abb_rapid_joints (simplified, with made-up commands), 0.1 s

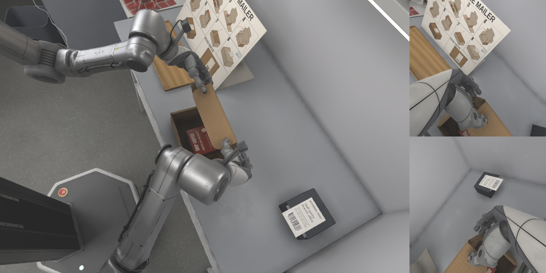R joints 10 18 -24 120 11 -84 124, 598 -149 1004, 42 73 -54, 41 -68 -60, 50, tips 13 16 134, 25 82 135, 6 82 135, -11 85 132. L joints 16 13 -27 115 12 -83 116, 614 76 1007, 30 -78 -54, -53 -61 58, 48, tips 13 -18 134, 25 -83 135, 6 -83 135, -11 -84 131. Torso joints 888. Base. Camera 362 -311 1622, 26 34 -90, 90 -42 10
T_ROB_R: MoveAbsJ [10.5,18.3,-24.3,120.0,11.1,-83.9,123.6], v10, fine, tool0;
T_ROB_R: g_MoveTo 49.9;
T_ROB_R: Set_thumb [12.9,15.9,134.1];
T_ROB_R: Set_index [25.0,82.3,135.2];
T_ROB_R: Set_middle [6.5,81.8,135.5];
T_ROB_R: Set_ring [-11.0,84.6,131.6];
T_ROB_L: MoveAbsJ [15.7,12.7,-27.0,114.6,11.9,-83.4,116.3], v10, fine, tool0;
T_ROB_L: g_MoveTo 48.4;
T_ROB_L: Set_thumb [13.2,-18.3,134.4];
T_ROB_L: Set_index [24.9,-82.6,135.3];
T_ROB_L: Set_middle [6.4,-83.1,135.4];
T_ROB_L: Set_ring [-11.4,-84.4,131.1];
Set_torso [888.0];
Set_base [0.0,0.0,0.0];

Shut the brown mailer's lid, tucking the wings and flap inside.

T_ROB_R: MoveAbsJ [10.3,14.7,-26.2,119.2,3.9,-86.4,128.6], v150, fine, tool0;
T_ROB_R: g_MoveTo 39.2;
T_ROB_R: Set_thumb [13.9,24.7,133.8];
T_ROB_R: Set_index [25.0,78.9,135.2];
T_ROB_R: Set_middle [6.5,79.8,134.5];
T_ROB_R: Set_ring [-11.1,83.8,131.5];
T_ROB_L: MoveAbsJ [15.6,12.2,-30.7,114.6,6.1,-84.3,124.6], v150, fine, tool0;
T_ROB_L: g_MoveTo 48.3;
T_ROB_L: Set_thumb [13.6,-18.7,134.4];
T_ROB_L: Set_index [25.1,-83.2,135.9];
T_ROB_L: Set_middle [6.4,-83.6,135.4];
T_ROB_L: Set_ring [-11.6,-83.4,131.1];
